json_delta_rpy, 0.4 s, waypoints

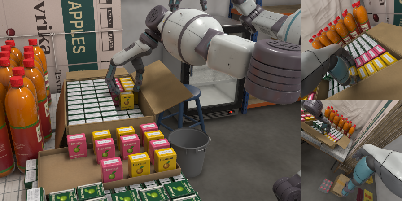R 451 -559 427, 0 0 -100, 100 0 0, 119, tips 21 -14 152, 30 130 154, 6 130 155. L 811 -216 220, 2 -1 -100, -100 3 -2, 46, tips 21 -21 153, 34 -88 154, 9 -87 155. Base. Camera 992 775 622, -24 -88 -41, -96 26 0

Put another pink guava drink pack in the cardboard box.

{"right": {"thumb": {"thumb_x": -0.1, "thumb_y": 0.1, "thumb_z": 0.0}}, "left": {"position": {"x": -0.7, "y": -0.7, "z": -0.6}, "grip": 0.43, "thumb": {"thumb_x": 0.9, "thumb_y": 0.1, "thumb_z": 0.0}, "index": {"index_x": 0.0, "index_y": -5.6, "index_z": 0.0}, "middle": {"middle_x": 0.0, "middle_y": -6.7, "middle_z": 0.0}}, "base": {"forward": -0.1, "left": 0.3, "turn_left": 0.0}}
